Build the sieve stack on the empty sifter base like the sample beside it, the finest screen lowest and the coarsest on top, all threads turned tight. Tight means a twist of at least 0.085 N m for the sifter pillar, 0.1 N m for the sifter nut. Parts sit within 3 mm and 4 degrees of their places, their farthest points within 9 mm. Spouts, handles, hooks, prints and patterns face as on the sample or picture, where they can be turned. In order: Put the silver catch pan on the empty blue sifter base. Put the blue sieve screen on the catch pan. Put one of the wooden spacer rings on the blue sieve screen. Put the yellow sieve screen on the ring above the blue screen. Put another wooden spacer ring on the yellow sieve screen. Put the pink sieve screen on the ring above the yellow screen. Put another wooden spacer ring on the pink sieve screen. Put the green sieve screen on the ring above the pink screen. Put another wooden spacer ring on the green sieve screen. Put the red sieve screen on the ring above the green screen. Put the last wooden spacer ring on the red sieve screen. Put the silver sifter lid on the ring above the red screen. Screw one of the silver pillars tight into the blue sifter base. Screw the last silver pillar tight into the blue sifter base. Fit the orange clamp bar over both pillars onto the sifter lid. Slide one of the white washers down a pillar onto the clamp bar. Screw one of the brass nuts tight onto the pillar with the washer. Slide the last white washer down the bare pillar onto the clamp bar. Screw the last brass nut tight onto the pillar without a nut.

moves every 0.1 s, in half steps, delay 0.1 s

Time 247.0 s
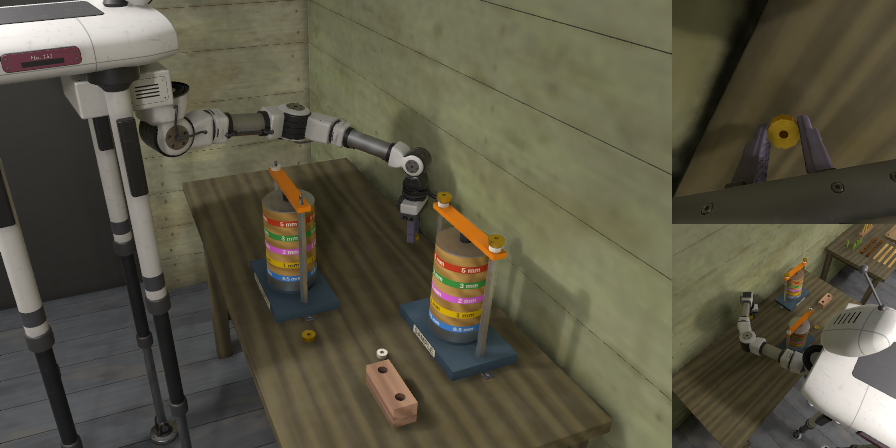C529 R551718625501600499462500407029e468643658

R415428477500460502500e455466556
R415428477499460502500e453468552
R415428477499460502500e459470543
R415428477500460502500
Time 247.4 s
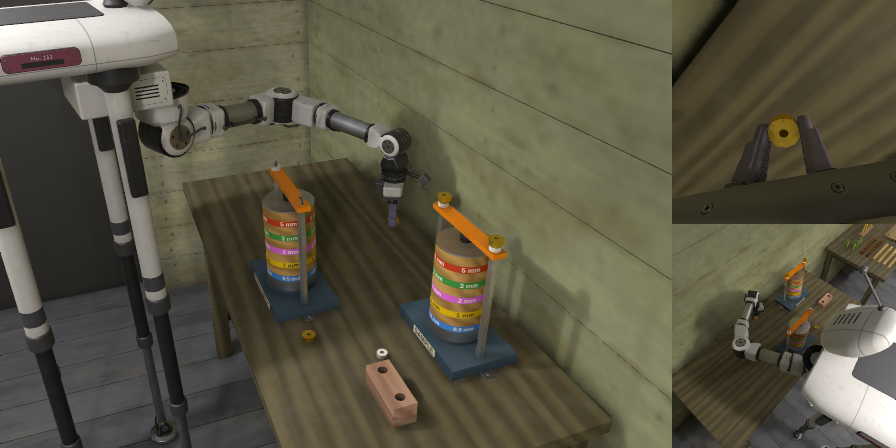C529 R535703621501600500488500401029e459636669

R415430477500460502500
R415428477499458502500
R415428477499458502500
R413428477499460502500
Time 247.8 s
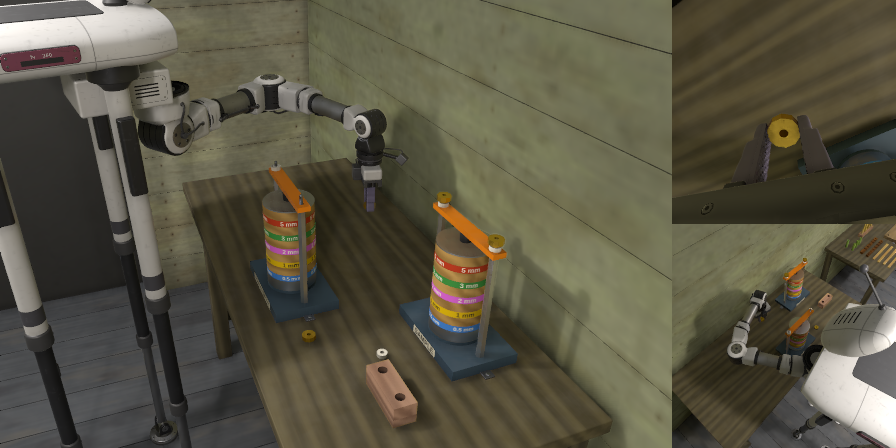C529 R519689616501600500516500401029e451628676

R415428477500460502500
R415428477500460502500
R415428477499458502500
R415428477499460502500
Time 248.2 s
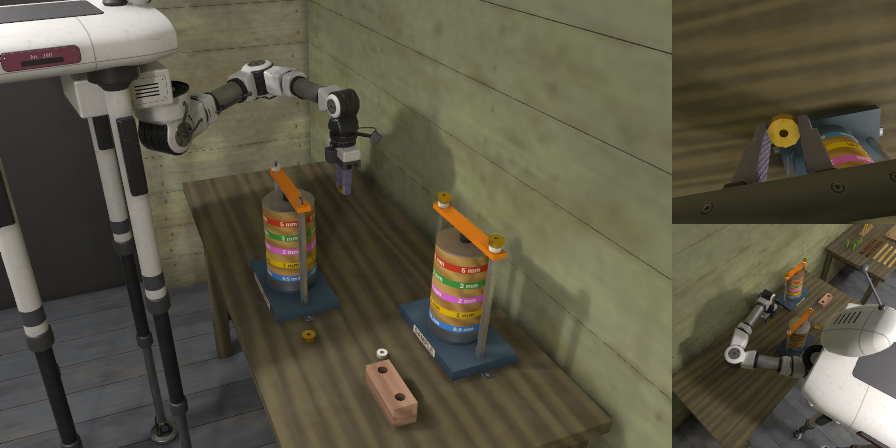C529 R502674611501600500542500409029e444619680

R415428477499460502500
R415428477500460502500
R415428477500458502500
R416428476498458500500e461450501
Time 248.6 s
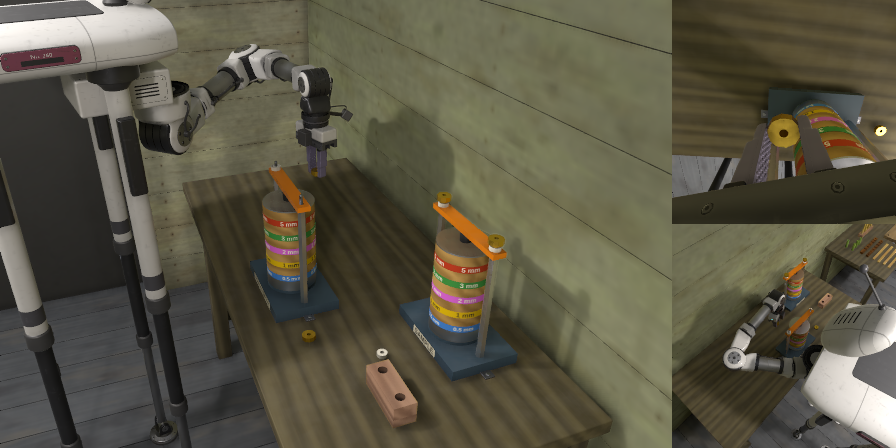C529 R485660607500600500566499425029e436609682

R416430476498460500500e460450497
R419434478499462502500e460450495
R432454481500468502500e466456496
R451480485499476502500
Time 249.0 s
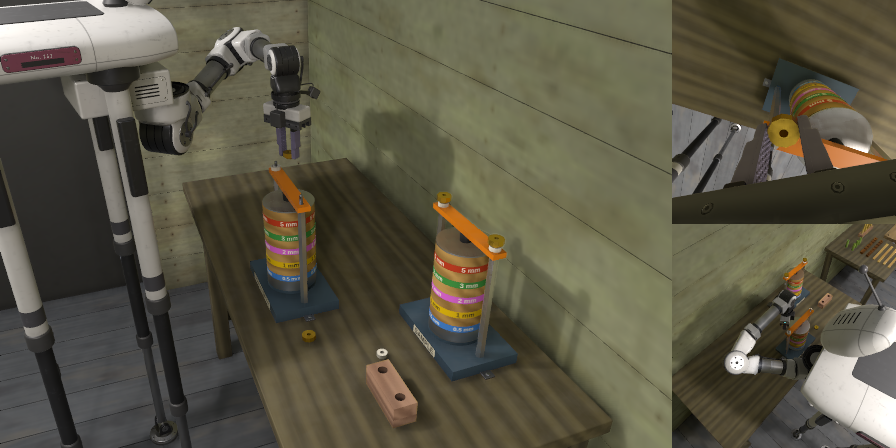C529 R468646602501600500584499445029e428598682

R473502492499486502500
R491510496
R500514498
R501512498
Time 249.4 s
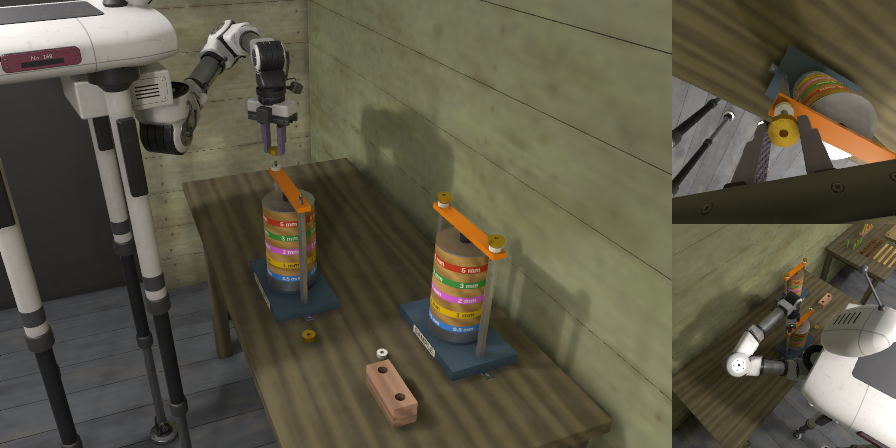C529 R462645600500600500590500456029e424595682

R500508500
hold
hold
hold
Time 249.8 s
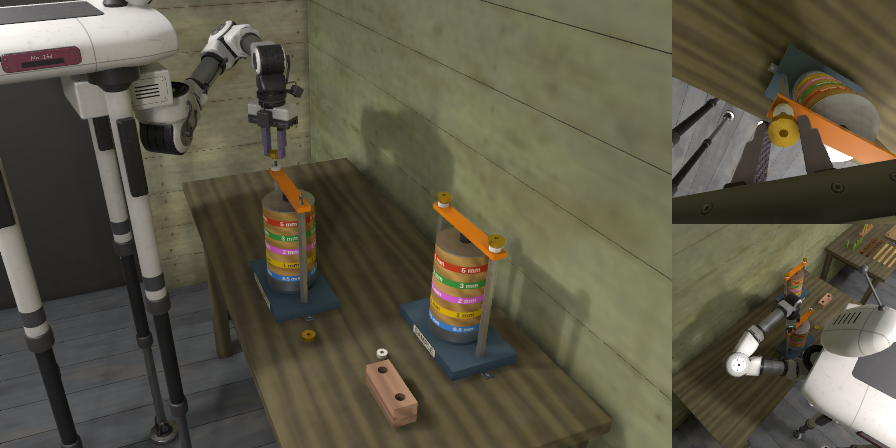C529 R462646600500600499590500456029e425595682

R500504500
R502508500
R502510500
R500510500
R500512500
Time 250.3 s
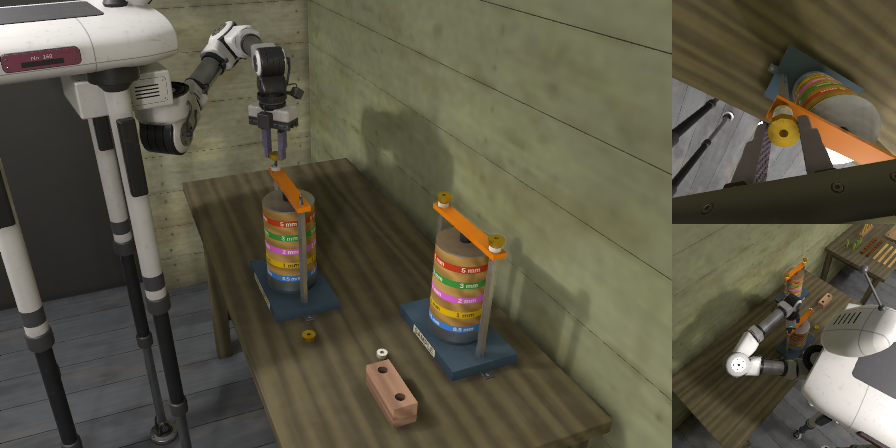C529 R462648600500600499590500455029e425596682

R500512500
R500512500
R500510500
R500506500
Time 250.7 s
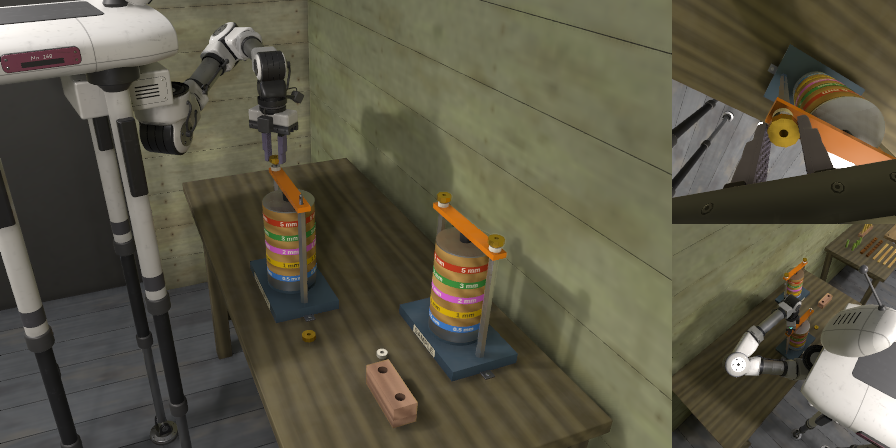C529 R462650600500600499590500455029e425596682

hold
hold
R500502500500546498500
R500502500500590498500e533560511
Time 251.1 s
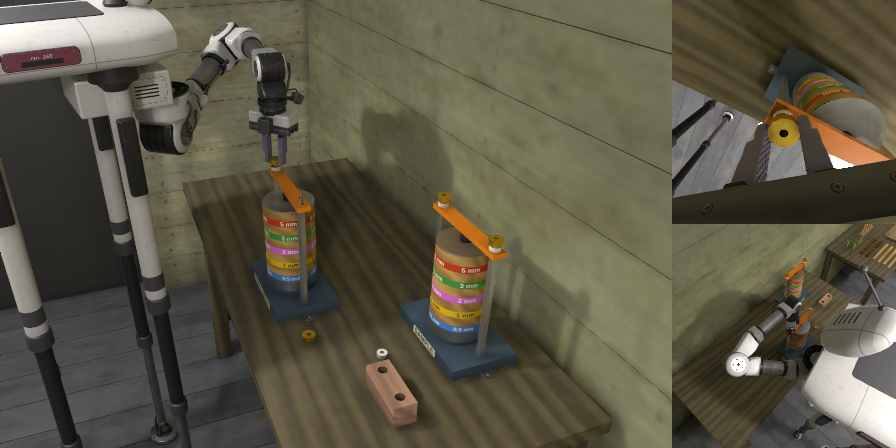C529 R462651600500600499589500454029e425596682

R500502500500614500500
R500502500500616500500e532554505
R500502500500616498500e515528501
R500502500500618498500e502510501
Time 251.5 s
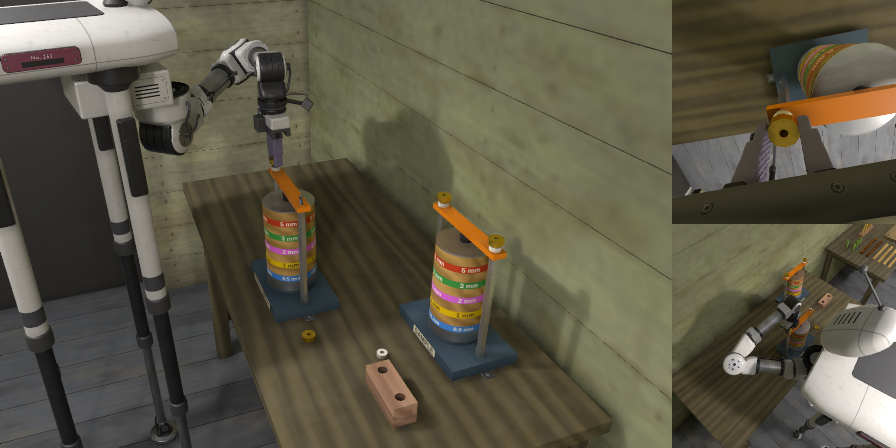C529 R462651600500600499532500405029e432607684

R500502500500618500500e502504500
R500502500500616500500e502504500
R500502500500616498500e501504498
R500502500500616498500e500502500
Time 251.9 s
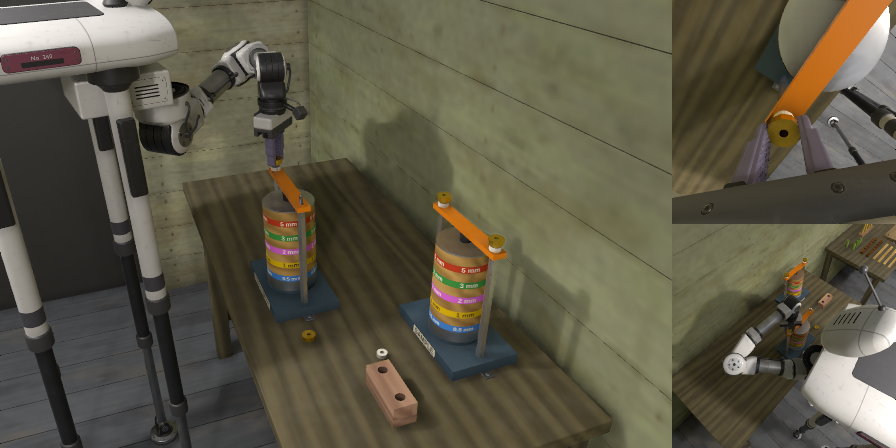C529 R462651600500600499454499411029e433609684

R500502500500616500500e502504500
R500502500500616500500e500502500
R500502500500616500500e496494499
R500502500500616498500e500504500
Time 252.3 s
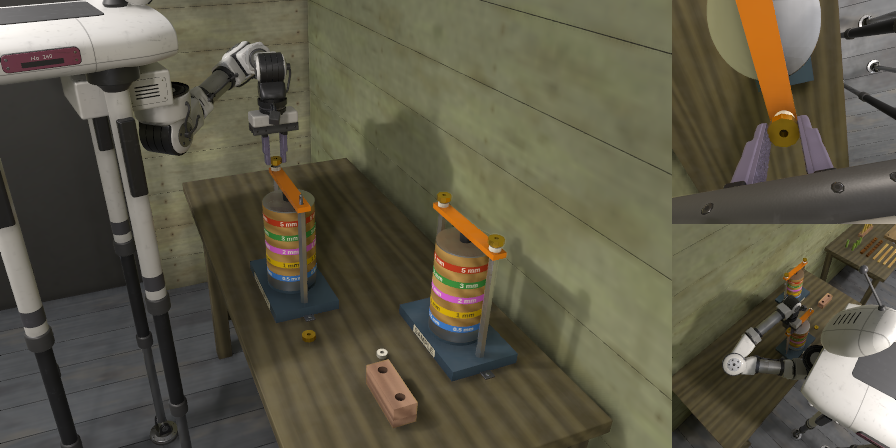C529 R462651600500600499404500471029e433609684

R500502498500616498500e504506499
R500502498500616500500e500498500
R500502498502616500500e498488499
R500500500500616498500e501504498
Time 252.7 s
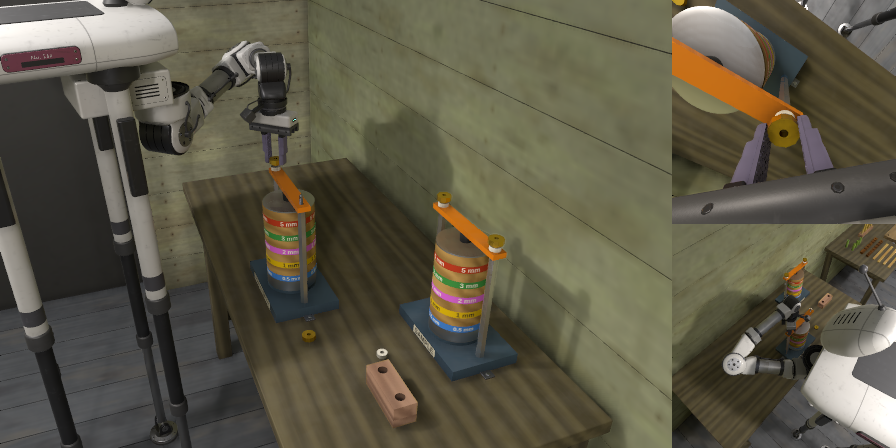C529 R462651600500600499413500549029e433609684

R500500500500616498500e500504500
R500500500500616500500e498498500
R500500498500616500500e502504501
R500500498500616498500e502504500
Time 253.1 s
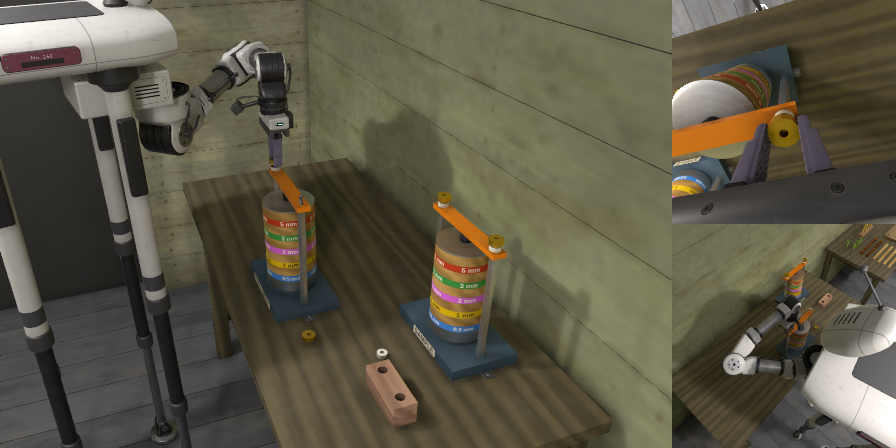C529 R462651600500600499475501597029e433609684

R500500500500616498500e498500500
R500500500500616498500e502506500
R500500500500616498500
R500500500500610500500
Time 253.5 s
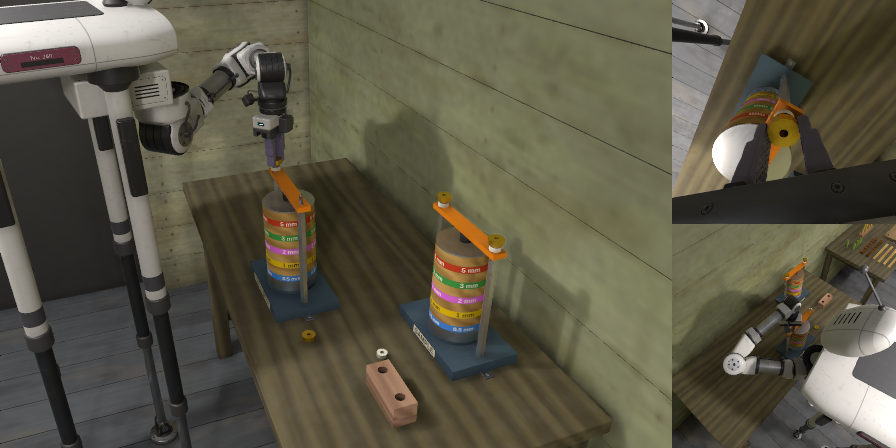C529 R462651600500600499552501585029e433609684

R500500500500572500500e523536495
hold
hold
hold
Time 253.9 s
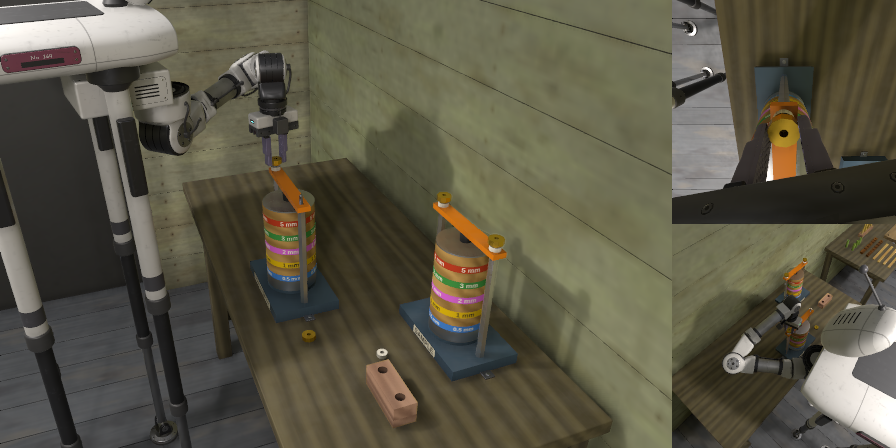C529 R462651600500600499582501557029e437617683

R500500500500500500511
hold
hold
hold
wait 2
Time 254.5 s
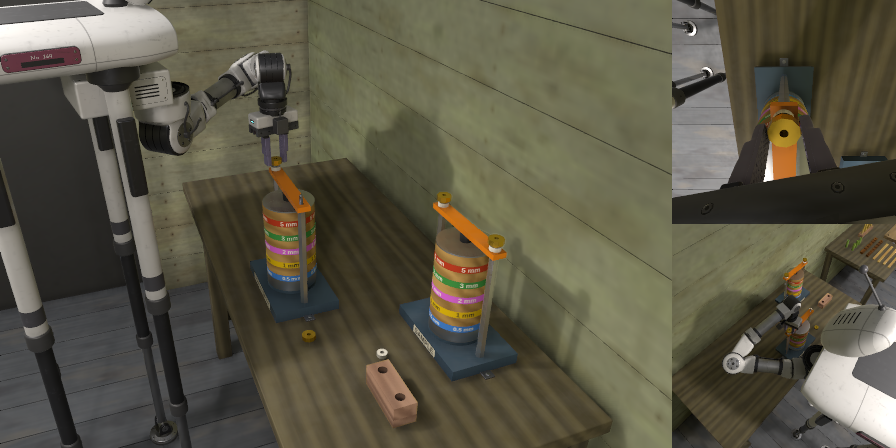C529 R462651600500600499582501557040e437617683

R500500500500492500500
R500500500500456500500
R500500500500416500500
R498500500500394500500
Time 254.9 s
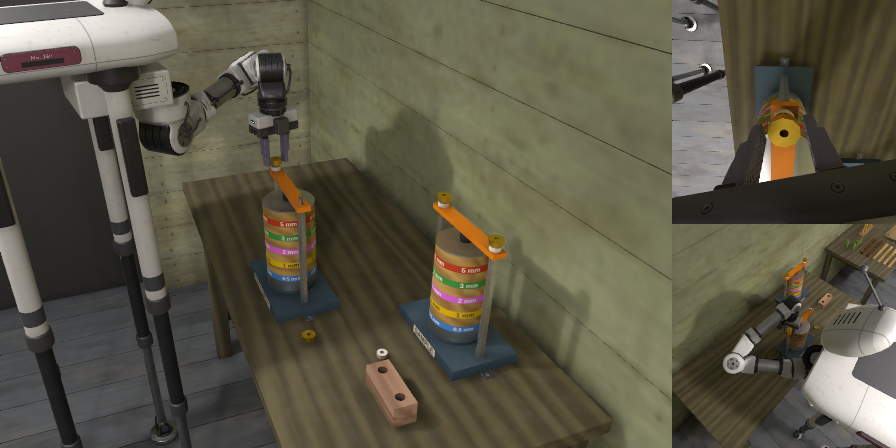C529 R462651600500600499576501565040e436615684

R498500500500388500500
R500500500500386500500e456430496
R502500500498386500500
R500500500498388500500e476464495
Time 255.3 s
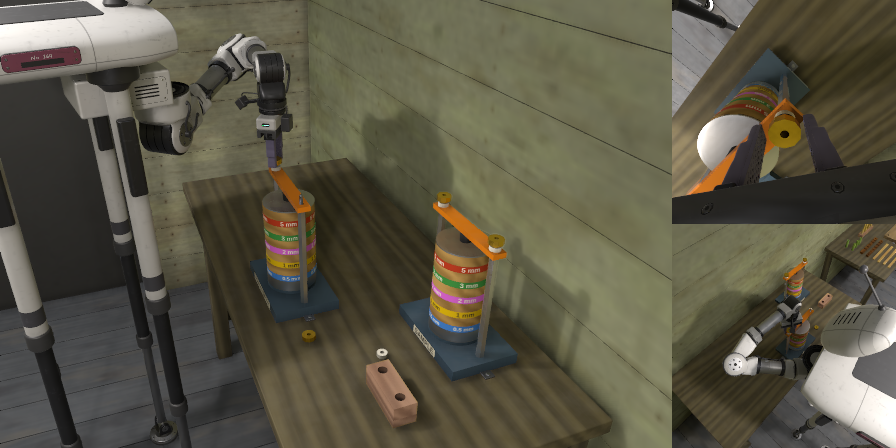C529 R462651600500600500510500600040e429602683

R500500500498388500500e498498500
R500500500500388500500e507512504
R500500500500386500500e502506501
R500500500500386500500e500500500
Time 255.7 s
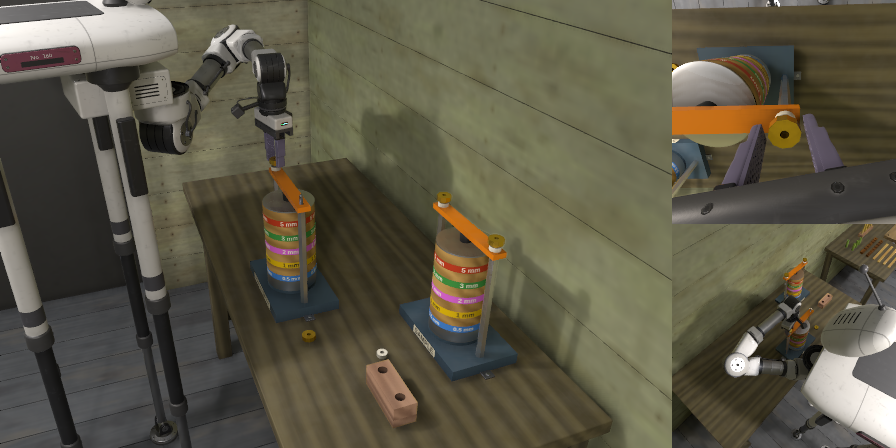C529 R462651600500600499437501578040e426598683

R500500500498386500500e496498501
R500500500498388500500e496498501
R500500500500388500500e498498500
R500500500500386500500e504504501
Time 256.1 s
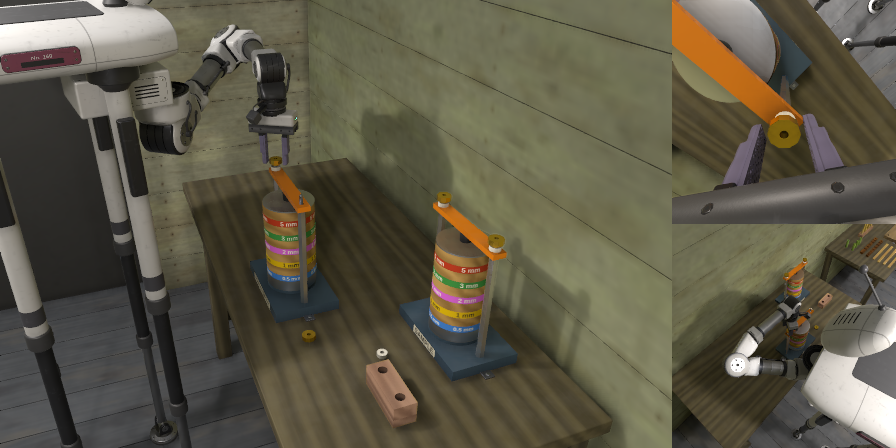C529 R462651600500600499400500510040e426598683

R500500500500386500500e506508501
R500500500498386500500e498496499
R500500500500388500500e496494499
R500500500500386500500e500498500
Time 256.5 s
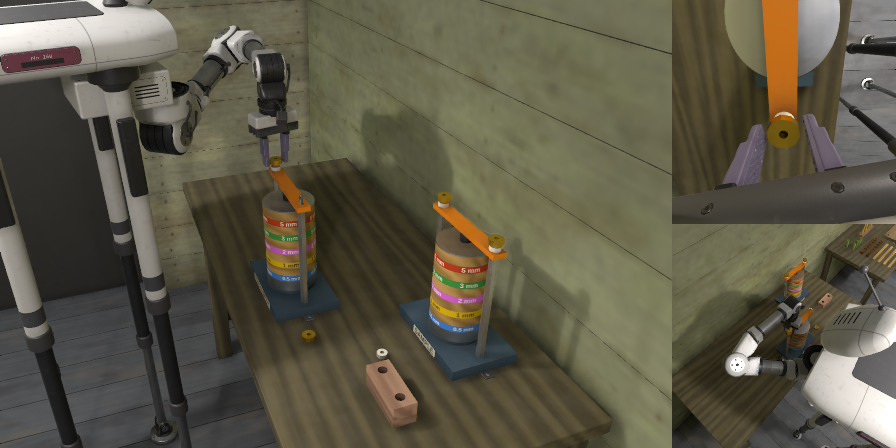C529 R462651600500600499423500437040e426598683

R500500500500386500500e502502500
R500500500498386500500e498500500
R500500500498388500500e500506502
R500500500500388500500e498496500
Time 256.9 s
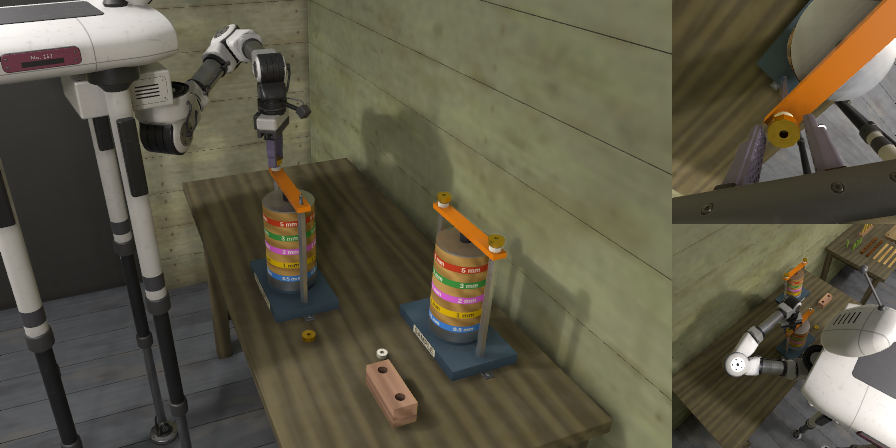C529 R462651600500600499490499400040e426598683

R500500500500386500500e498494499
R500500500500386500500e500498500
R500500500500386500500e506508501
R500500500500388500500e498494499
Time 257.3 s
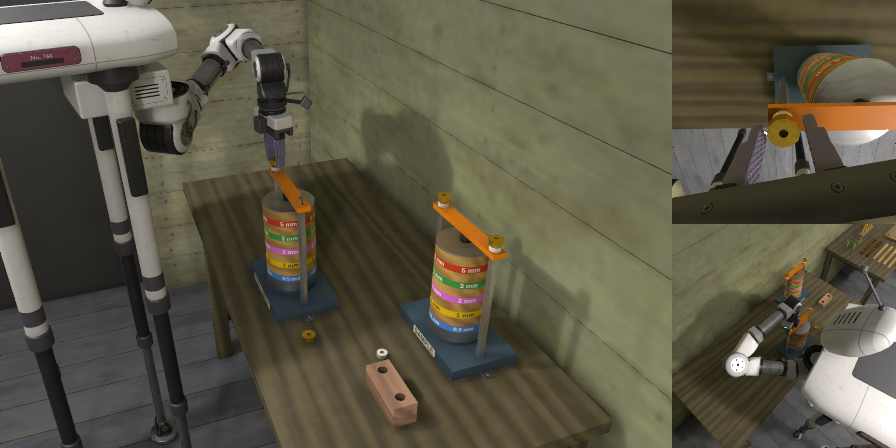C529 R462651600500600499563499423040e426597683

R500500500500394500500
R500500500500430500500
R500500500500470500500
hold
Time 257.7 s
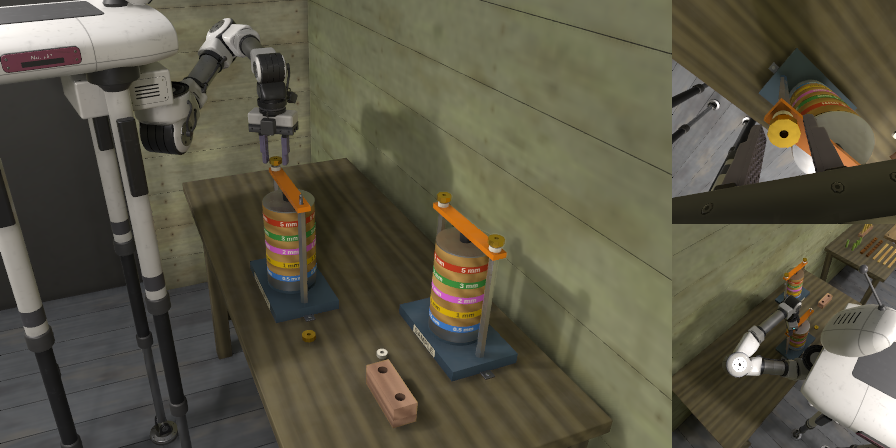C529 R462651600500600500598500480040e423593681

R500500500498500500460
hold
hold
hold
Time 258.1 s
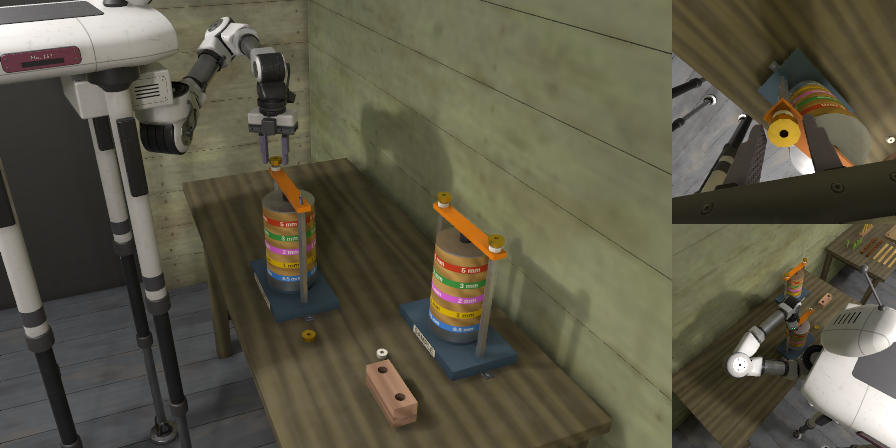C529 R462651600500600499598500482032e422593682

R500500500500508500500
R500500500500546500500e522532505
R500500500502586500500
R500500500502610500500e546570512
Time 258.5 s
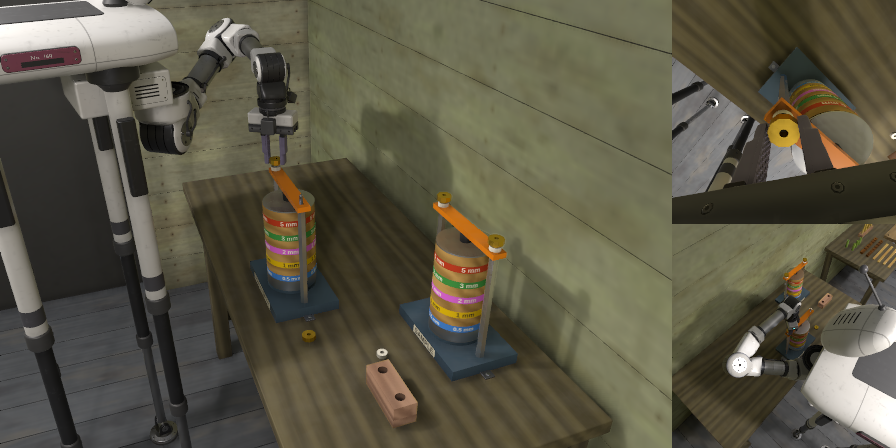C529 R462651600500600499596500471029e424595682

R500500500500616500500
R500500500500616500500e532554505
R500500500500616500500e515524501
R500500500500616498500e502506500
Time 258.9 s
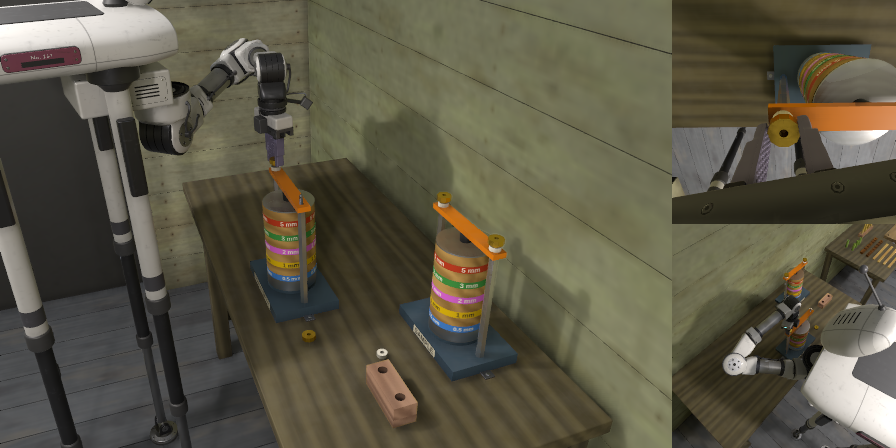C529 R462651600500600499548500412029e432608684

R500500500500616498500e500502500
R500500500500616498500e501502498
R502500500500616498500e500500498
R502500500500616498500e496494499
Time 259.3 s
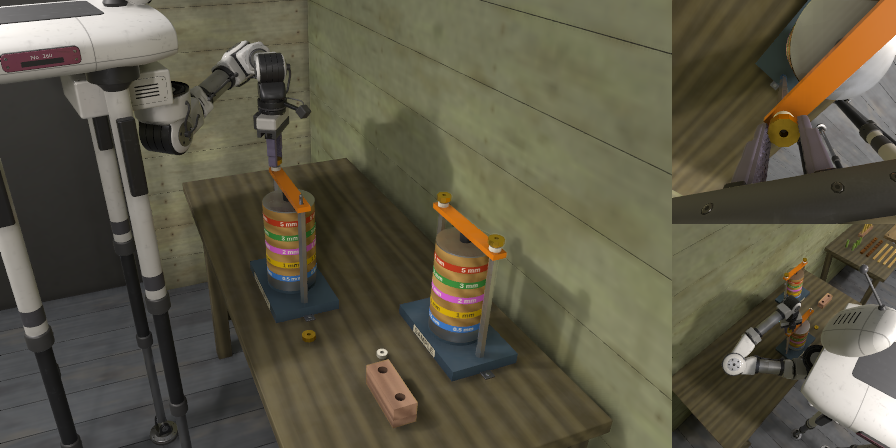C529 R462651600500600499470499405029e433609684

R500500500500616498500e501504498
R500500500500616498500e503506497
R500500500500618498500e498498499
R500500500500618500500e500500500
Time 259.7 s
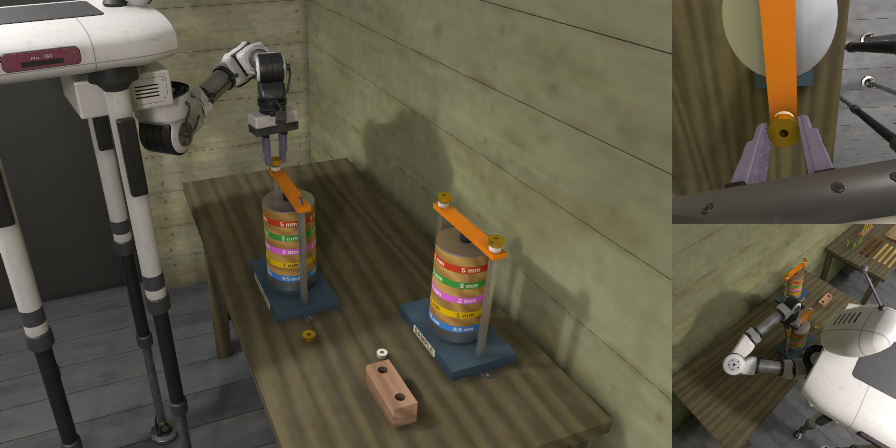C529 R462651600500600499411499455029e433610684

R500500498501616498500e504504499
R500500498500616498500e500498498
R500500498500616498500e494490499
R500500498500616500500e502502500
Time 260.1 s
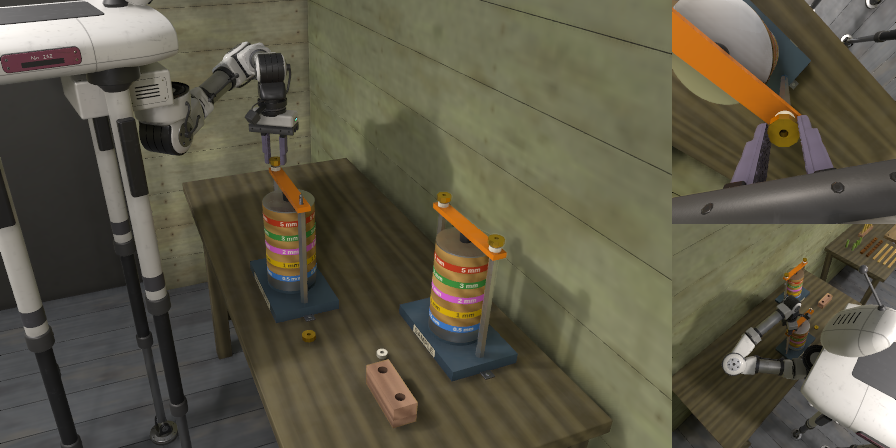C529 R462651600500600499406500534029e433609684

R500500500500616500500e502504500
R500500500500616500500e500500500
R500500498500616498500e498498500
R500500498500616498500e500502500
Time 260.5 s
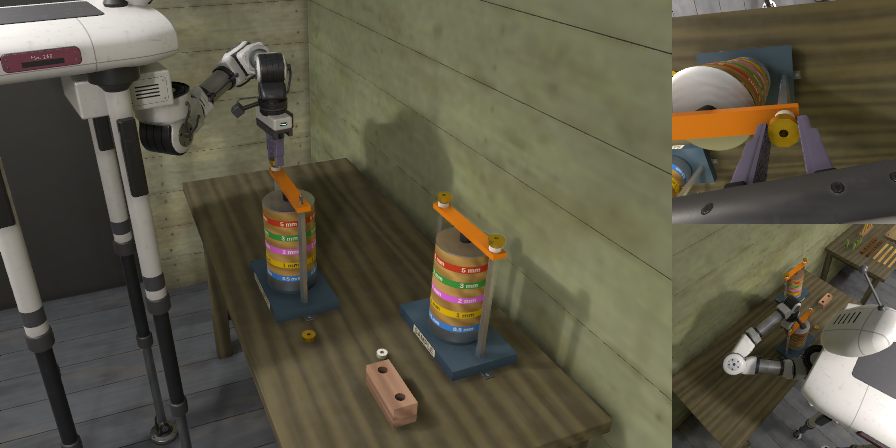C529 R462651600500600499459500591029e433609684

R500500500500616500500e500500500
R500500500500616500500e506512501
R500500500500618498500
R500500500500618498500e532558497
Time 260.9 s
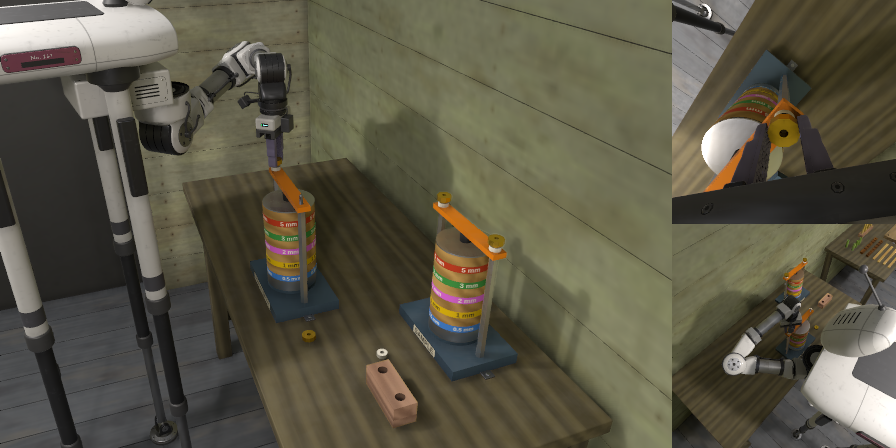C529 R462651600500600499537501593029e433610684

R500500500500608500500
R500500500502570500500
hold
R500500500500506500500
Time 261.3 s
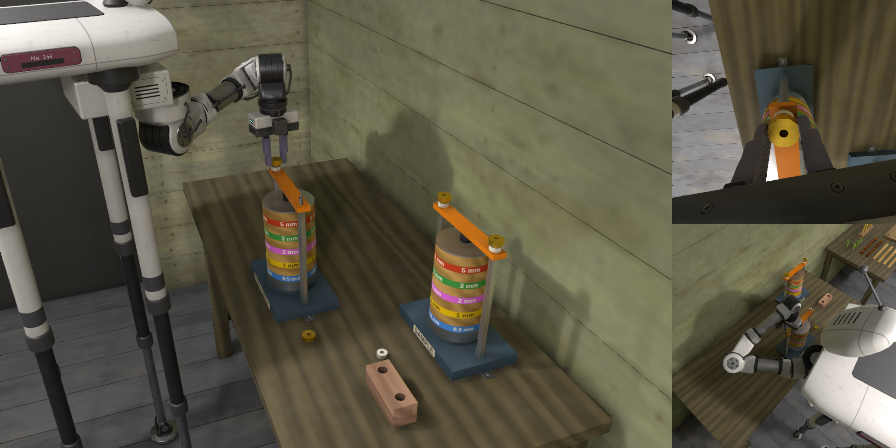C529 R462651600500600499588501547029e439620683

hold
hold
hold
R500500500500500498511
hold
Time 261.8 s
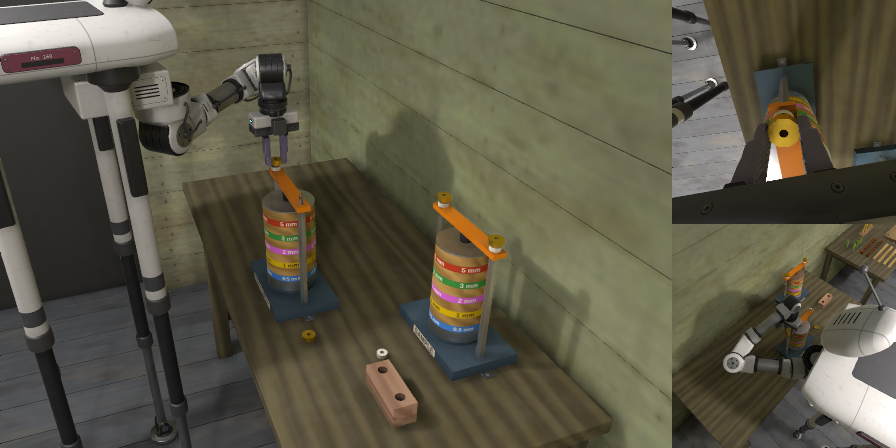C529 R462651600500600499589501545029e440621683

hold
hold
hold
hold
R500500500500476500500
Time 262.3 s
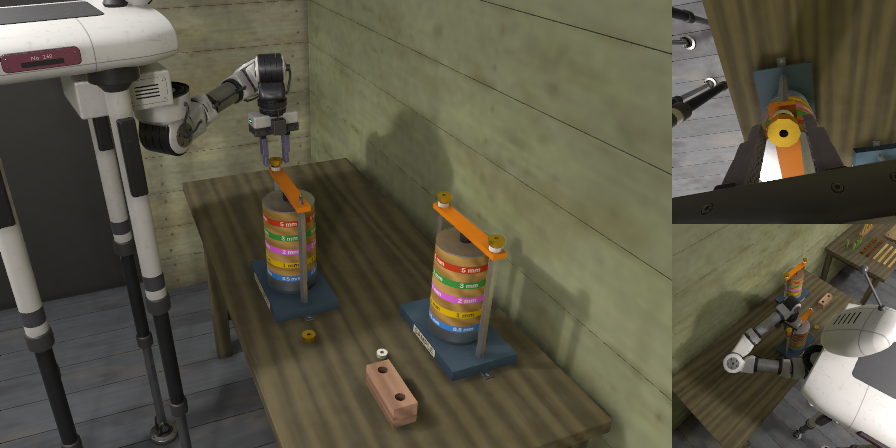C529 R462651600500600499589500545040e439621683

R500500500500434502500
R498500500500400502500
R498500500500388500500e460432505
R500500500500388500500
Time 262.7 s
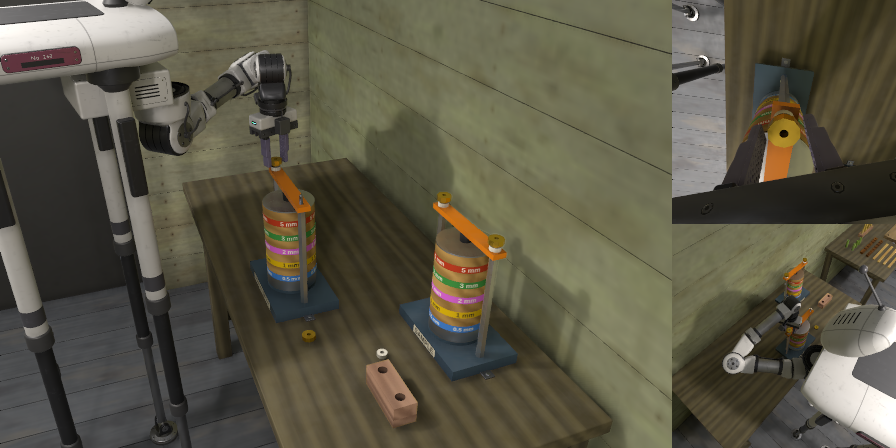C529 R462651600500600499566501575040e436615684

R500500500498388500500
R500500500498388500500e455432494
R500500500500386500500e470454495
R500500500500386500500e489480496
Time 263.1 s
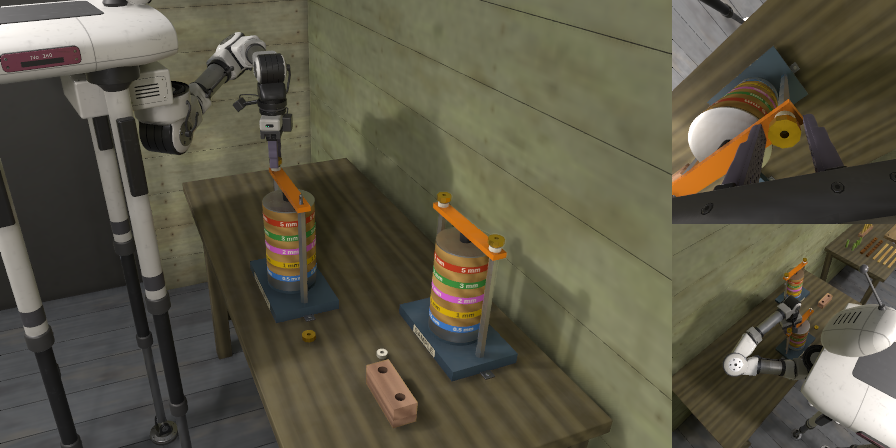C529 R462651600500600499494501600040e428601683

R502500500498388500500e498500500
R502500500498388500500e500504502
R500500500500386500500e498498500
R500500500500386500500e498496499
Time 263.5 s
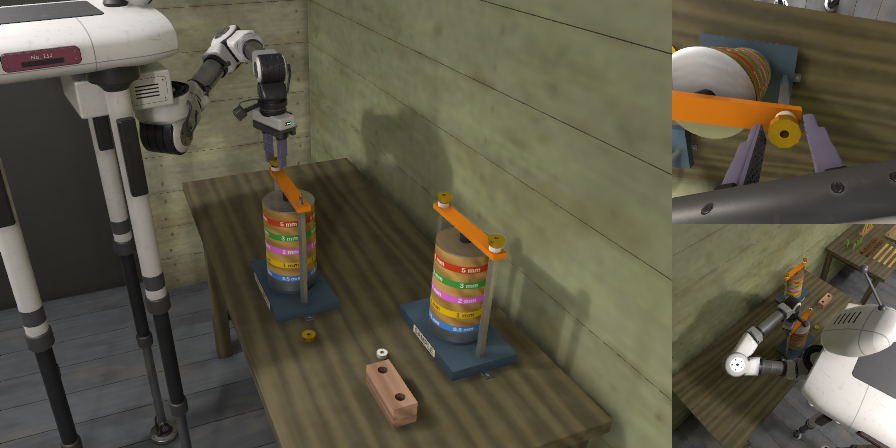C529 R462651600500600499426501567040e426598683

R500500500500386500500e499500502
R500500500498388500500e504510501
R500500500500388500500e498496500
R500500500500386500500e496492499
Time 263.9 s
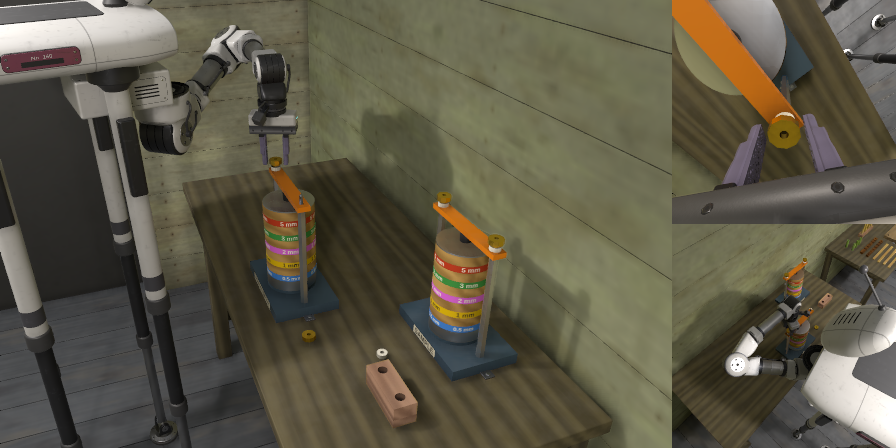C529 R462651600500600499400500494040e426599683

R498500500500386500500e500500500
R500500500498386500500e502508501
R500500500498388500500e501502498
R500500500500386500500e502502500
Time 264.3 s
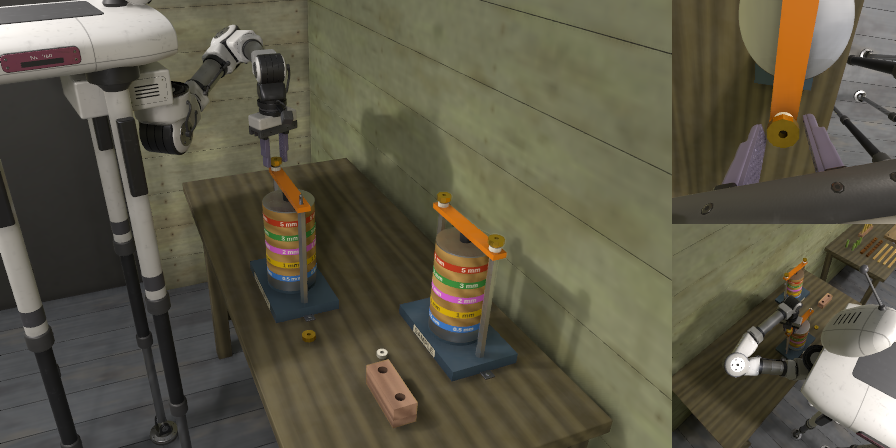C529 R462651600500600499433500425040e426598683

R500500500500386500500e500496498
R500500500500386500500e498494499
R500500500500388500500e500498500
R500500500500388500500e504508501
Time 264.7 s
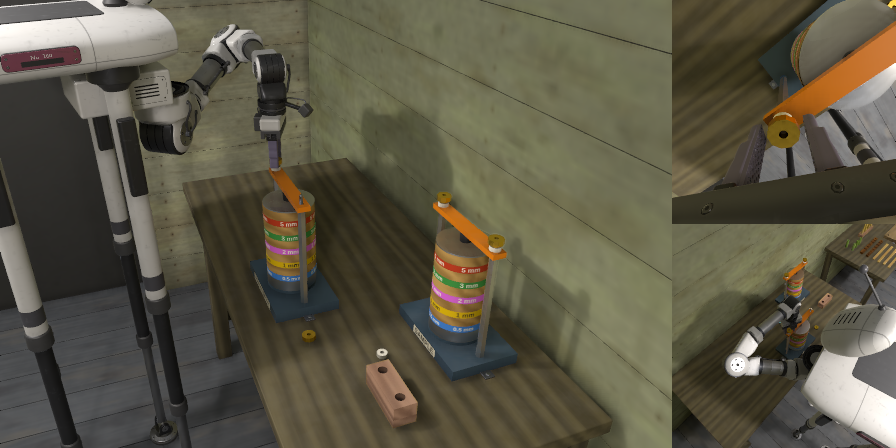C529 R462651600500600499506499400040e426598683

R500500500500386500500e504508501
R500500500498386500500e498498499
R500500500498386500500e498496499
R500500500500410500500e498496500
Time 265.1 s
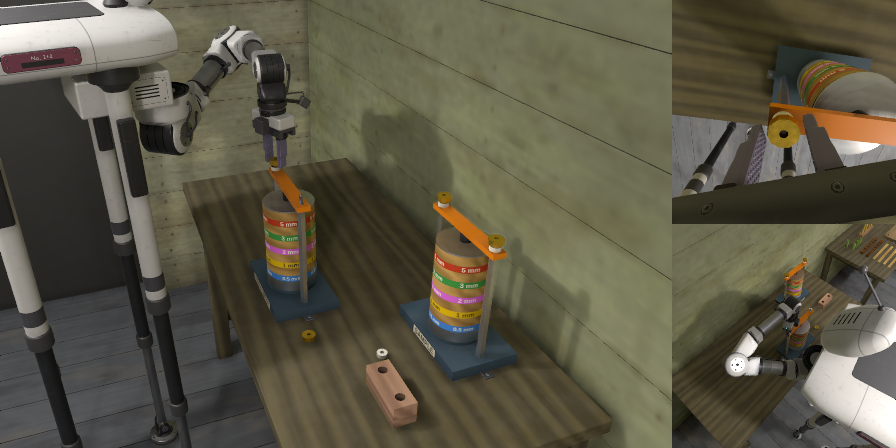C529 R462651600500600499575499434040e426598683

R500500500500452500500
hold
hold
R500500500500500500460
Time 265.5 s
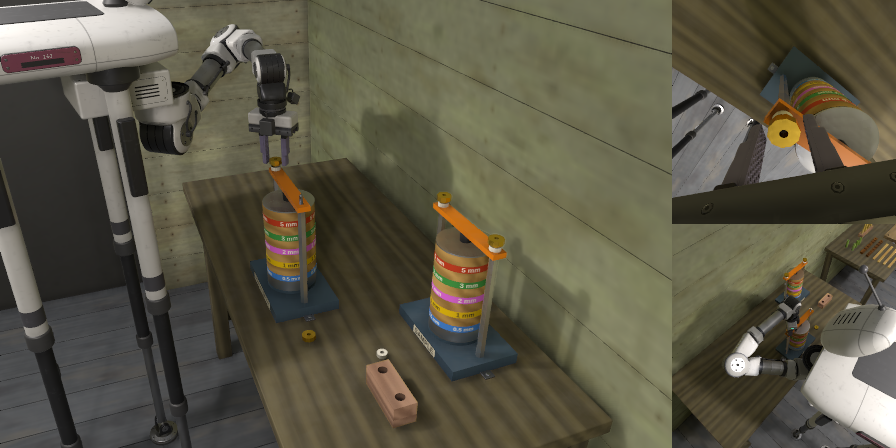C529 R462651600500600499595499469040e426598683

hold
hold
hold
hold
hold
